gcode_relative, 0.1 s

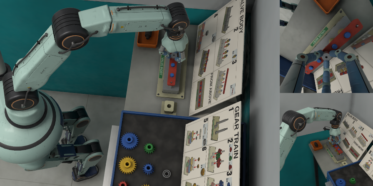R 544 -81 110, 1 0 -100, 96 -29 1, 20, tips 0 -18 147, 15 9 146, -15 9 146. Base. Camera 170 -748 1458, 13 39 -91, 92 -40 -4

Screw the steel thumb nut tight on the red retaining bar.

G91 G1 X0.4 Y-0.8 Z0.1 A0.5 B0.1 C-11.6 S4.6
